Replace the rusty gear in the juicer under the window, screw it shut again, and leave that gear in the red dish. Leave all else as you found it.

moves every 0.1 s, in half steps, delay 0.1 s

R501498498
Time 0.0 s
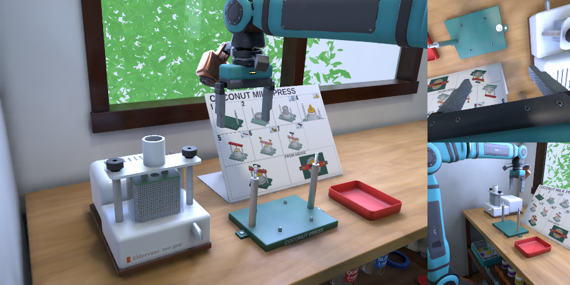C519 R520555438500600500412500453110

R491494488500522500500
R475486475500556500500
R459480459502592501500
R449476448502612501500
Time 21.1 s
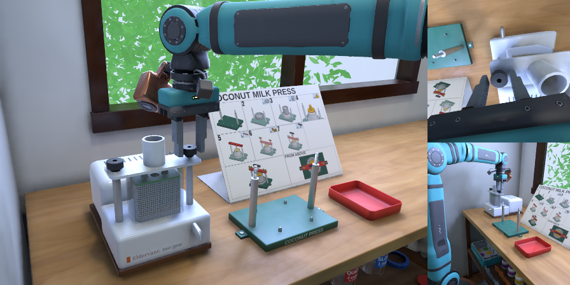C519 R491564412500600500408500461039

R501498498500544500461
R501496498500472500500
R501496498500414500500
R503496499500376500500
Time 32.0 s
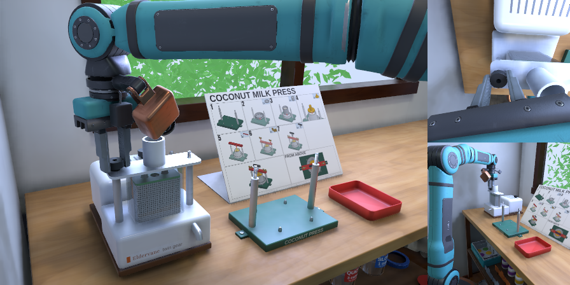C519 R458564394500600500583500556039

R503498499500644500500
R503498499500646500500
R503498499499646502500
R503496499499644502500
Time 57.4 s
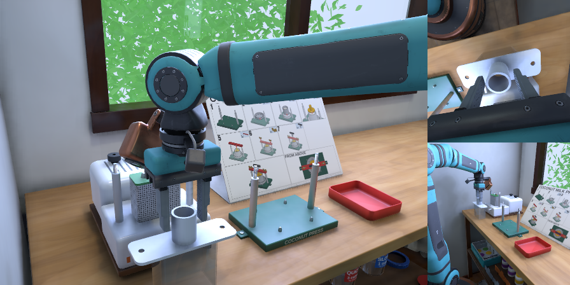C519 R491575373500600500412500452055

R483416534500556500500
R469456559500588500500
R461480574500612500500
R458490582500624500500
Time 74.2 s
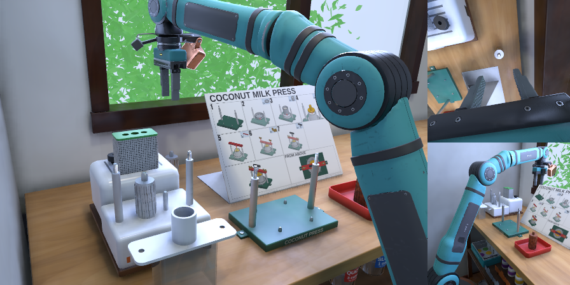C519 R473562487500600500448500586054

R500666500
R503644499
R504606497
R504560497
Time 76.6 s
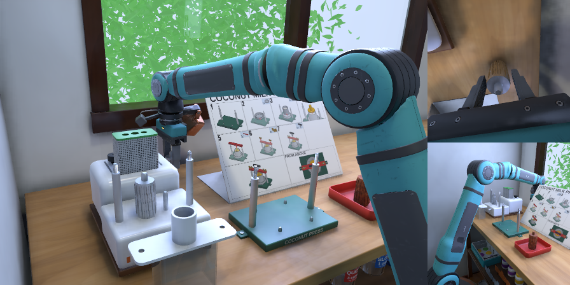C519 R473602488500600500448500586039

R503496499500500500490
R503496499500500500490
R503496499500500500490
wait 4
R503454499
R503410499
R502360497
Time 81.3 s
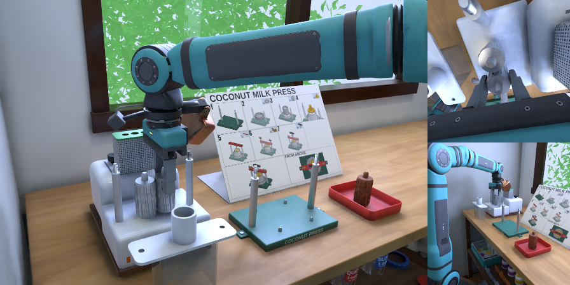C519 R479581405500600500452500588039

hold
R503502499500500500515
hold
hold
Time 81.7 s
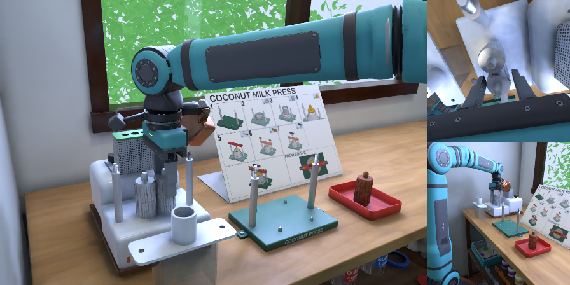C519 R479581405500600500452500588054

hold
R503490499
R503462499
R502426501500500500510
R498388503
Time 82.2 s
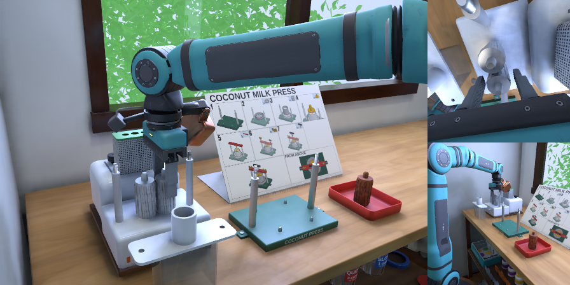C519 R479579405500600500452500588054

R490370513
R472376537
R452400565
R432442593
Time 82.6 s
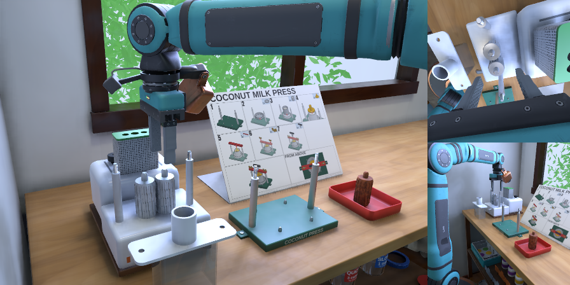C519 R477559408500600500452500588064

R420480606
R425504600
R437512584
R462508555
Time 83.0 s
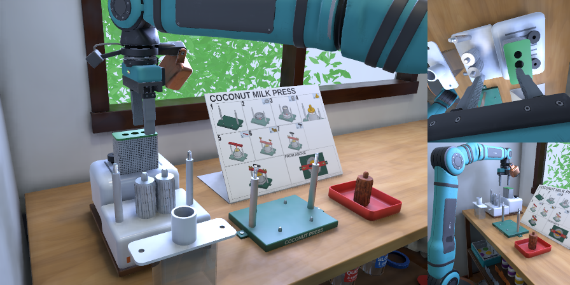C519 R464555425501600500452501588064

hold
hold
hold
R503514499
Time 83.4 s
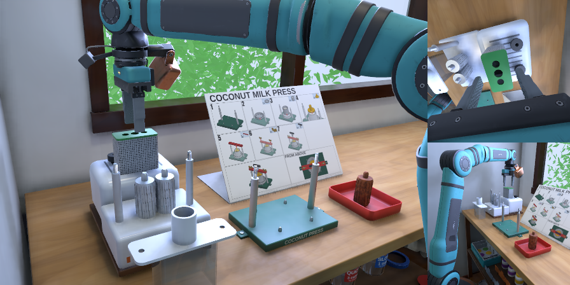C519 R460556430500600500452500588064

R501528498
R503540499
R503538499
R503532499
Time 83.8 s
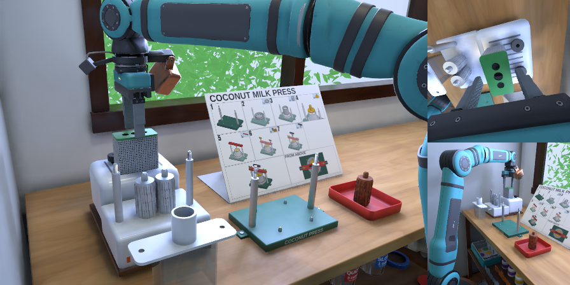C519 R460560430500600500452500588064

R503524499
R503514499
R503506499499500502460
R503500499499500502460
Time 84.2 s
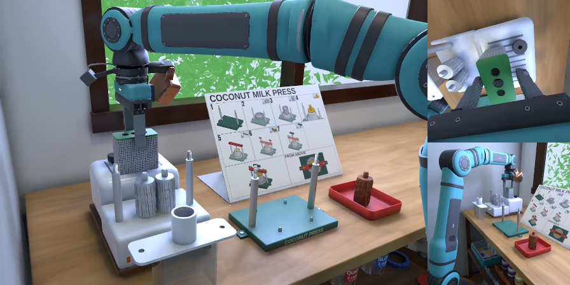C519 R460565430500600500452500588060

R503498499500500500460
R503498499500500500490
R503498499500500500490
R503498499500500500490
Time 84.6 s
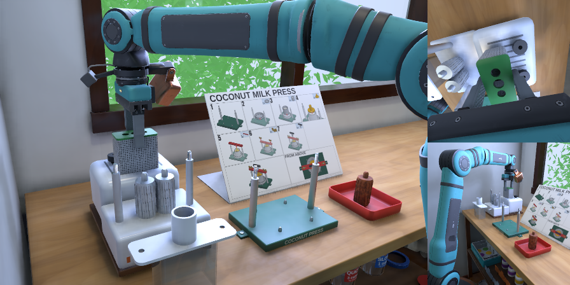C519 R460565430500600500452500588048

hold
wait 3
R505456496
R510416487
R525392455
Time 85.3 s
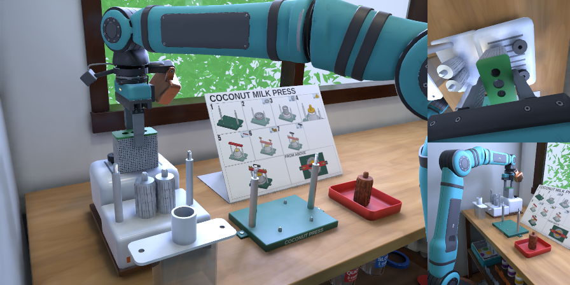C519 R460560429500600500452500588048

R546404418
R564446382
R573488369
R564530387
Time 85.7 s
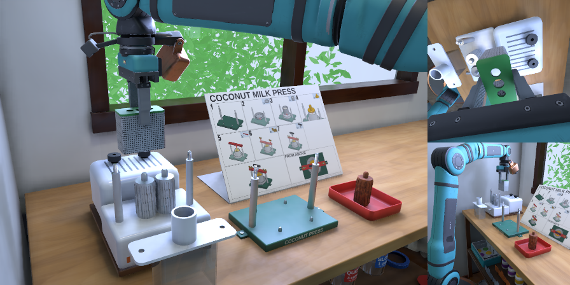C519 R470550411500600501452500588048

R547550416
R526544453
hold
hold
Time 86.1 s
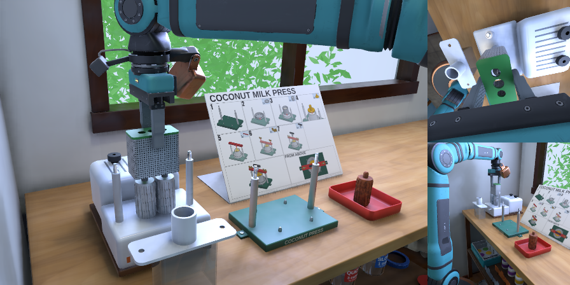C519 R474556403500600500452500588048

hold
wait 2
R503506499
R503516499
R503532499
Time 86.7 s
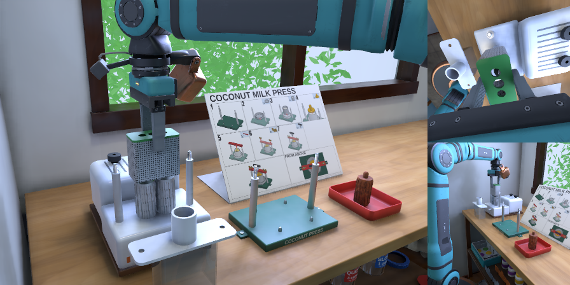C519 R474558403500600500452500588048

R504544500
R504564500
R503578499
R503574499
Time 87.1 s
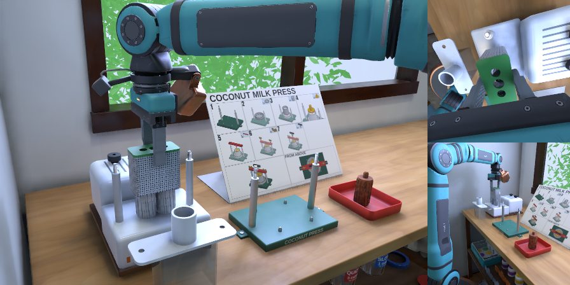C519 R475567403500600500452500588048

R503560499
R503542499
R503530499
R503518499
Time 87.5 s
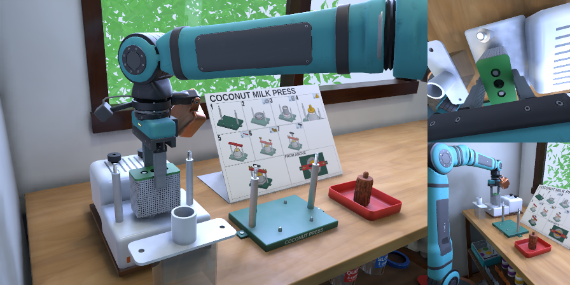C519 R475577403500600500452500588048

R503508499
hold
hold
R503502499499500502513
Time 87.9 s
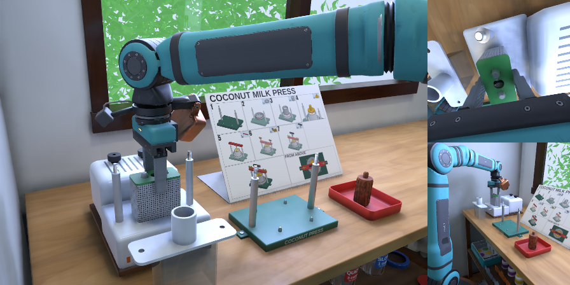C519 R475577403500600500452500588050

hold
hold
hold
R503474499
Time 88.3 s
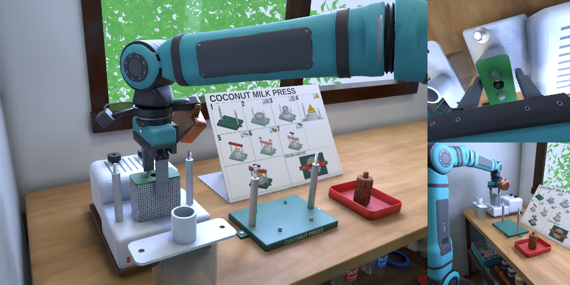C519 R475578403500600500452500588061

R503434499
R508410491500486500500
R516414475500462500500
R527444451500428500500
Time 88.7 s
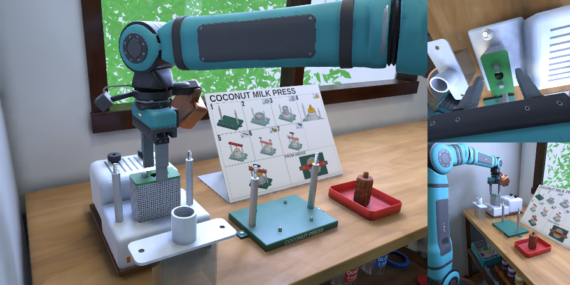C519 R475567402500600500446500584061

R539474430500394500500
R548494415500372500500
R554504409502362501500
R554508409500360500500
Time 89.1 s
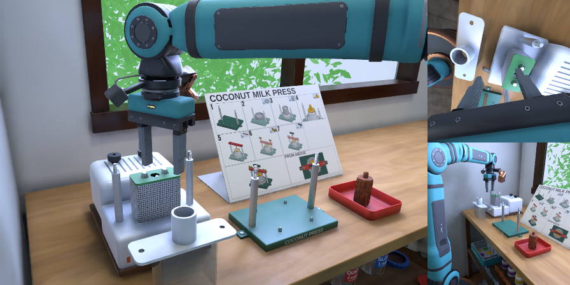C519 R483565387500600500403500525061

R554508409500360500500
R548518419500376500496
R537534438500406500500
R523538463500442500500
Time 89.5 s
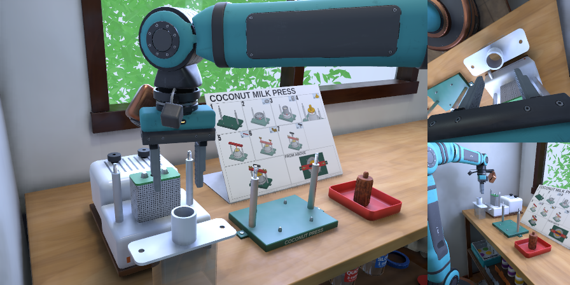C519 R490567375500600501407500463057

R512528484
R504512493499490502500
hold
hold
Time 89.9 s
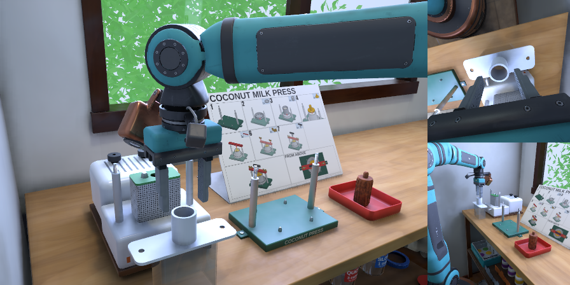C519 R491571373500600500413500452057

hold
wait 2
R503520499
R501544498
R501562498
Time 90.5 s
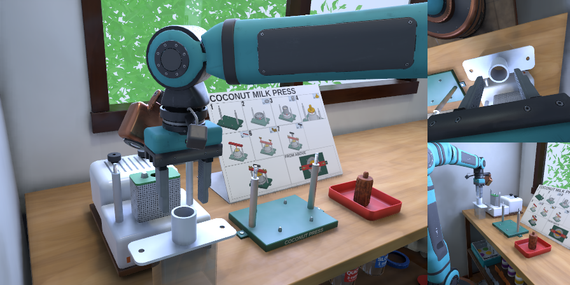C519 R491574373499600500412499452057

R501560498
R503548499500500500500
R503534499
hold
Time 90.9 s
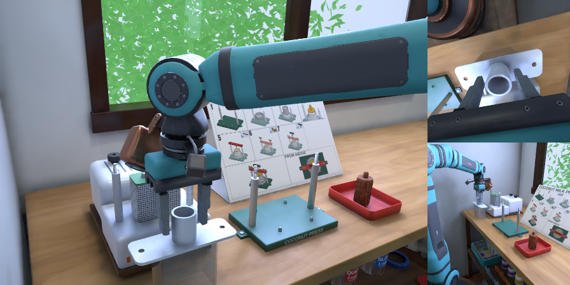C519 R491583373500600500412500452057

R503506499500500500460
R503500499500500500460
R503498499500500500460
R503498499500500500490
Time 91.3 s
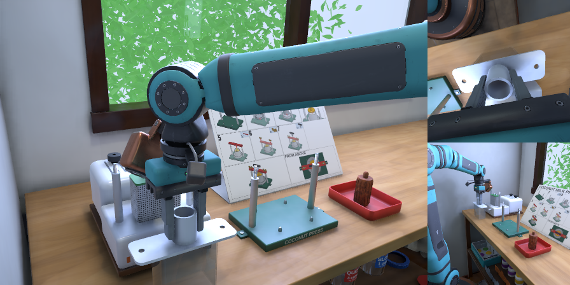C519 R491584373500600500412500452041

R503498499500500500490
R503498499500500500490
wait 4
R501456498
R501414498
R501366498
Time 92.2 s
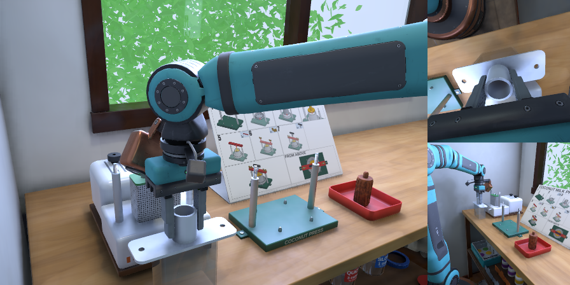C519 R491577373500600500412500452041

R502344501
R496336516
R485340535
R466364568
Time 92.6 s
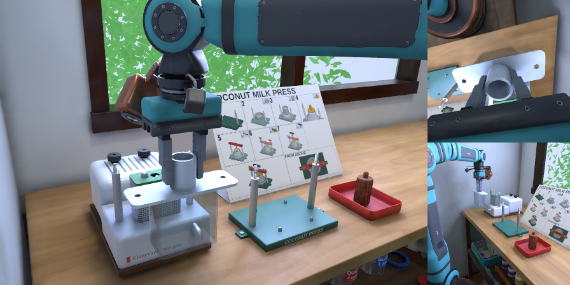C519 R490554375500600500412500452041

R448390597
R436420622
R432444629
R446480609
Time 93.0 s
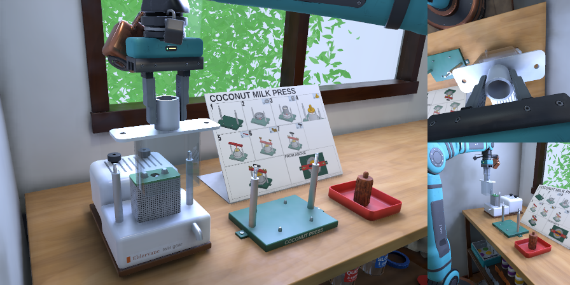C519 R480538393500600500412500452041

R461510577
R482520540
hold
hold
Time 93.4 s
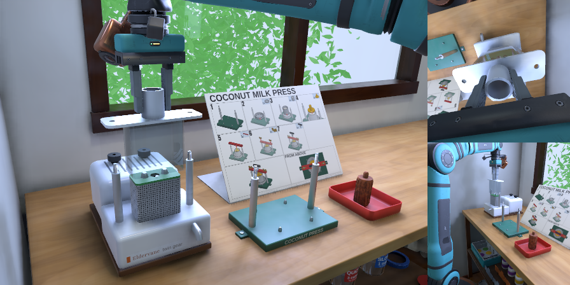C519 R475540403500600500412500452041

R503498499
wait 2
R503504499
R503512499
R503524499
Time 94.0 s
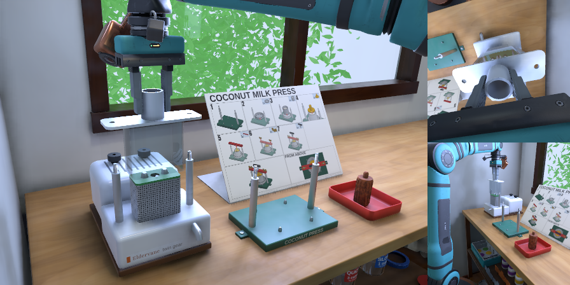C519 R475541403500600500412500452041

R503534499
R504546497
R504552497
R504538497
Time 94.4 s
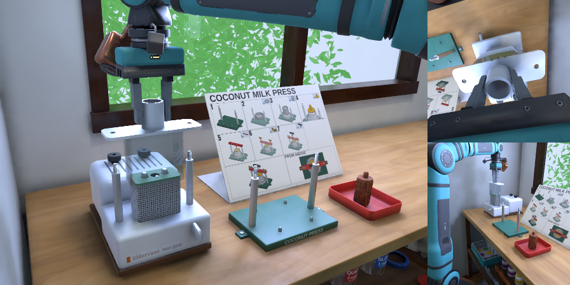C519 R475547403500600500412500452041

hold
R503502499
hold
hold
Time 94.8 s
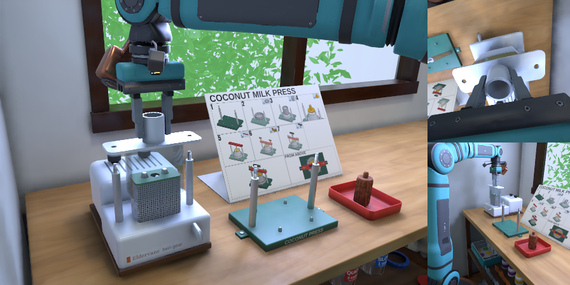C519 R475551403500600500412500452041

R503520499
R503542499
R504552500
R504546500
R503536499
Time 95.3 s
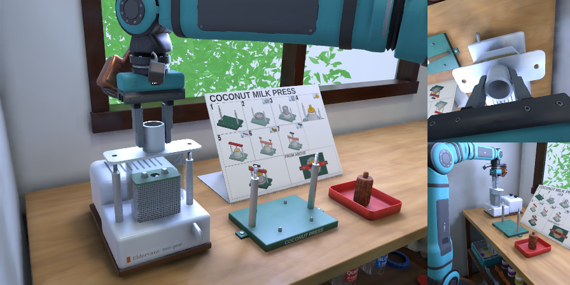C519 R475559403500600500412500452041

R503530499
R503520499
hold
hold
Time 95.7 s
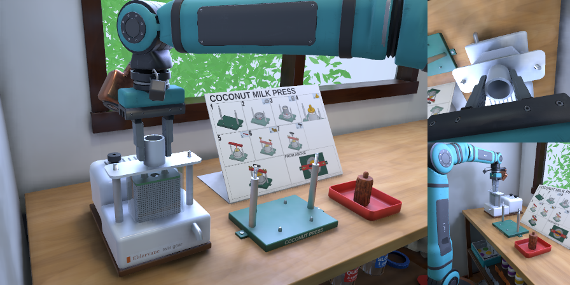C519 R475563403500600500412500452041

hold
R503502499500498500514
hold
hold
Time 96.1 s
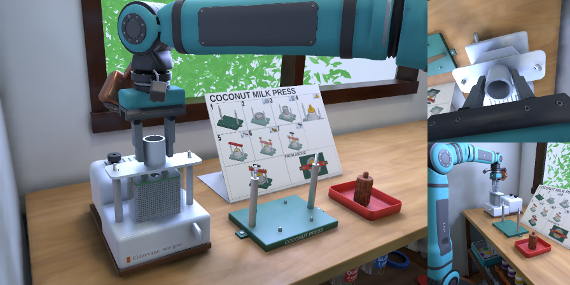C519 R475564403500600500413500451055

R503496499500500500500
R503490499
R501460498
R501424498
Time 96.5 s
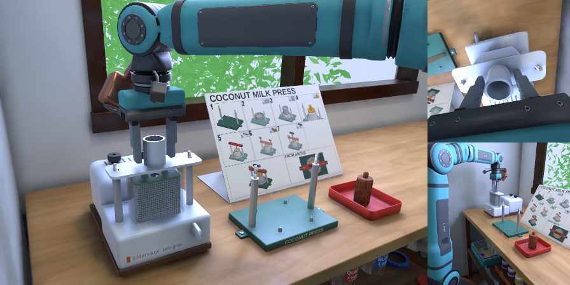C519 R475562403500600500413500451055

R503390499
R502382505
R496418523500496500500
R487470548500494500500
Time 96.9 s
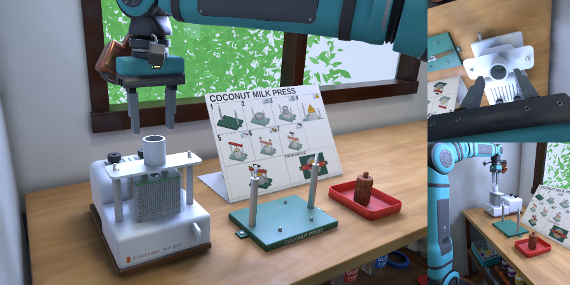C519 R474544405500600500413500450055

R478526580500488500500
R472562603500486500488
R468578618500484500500
R466584623500482500500
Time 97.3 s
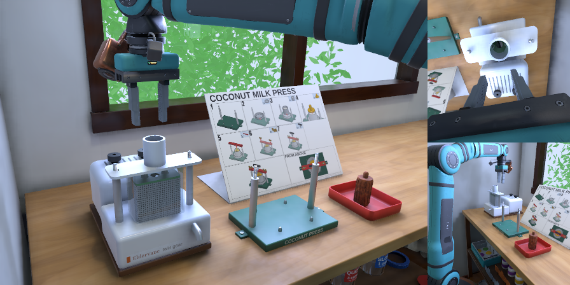C519 R470552419500600500417500445043

R466584623500482500500
R467582619500482500500
R470572607502486501500
R476560588502488501500
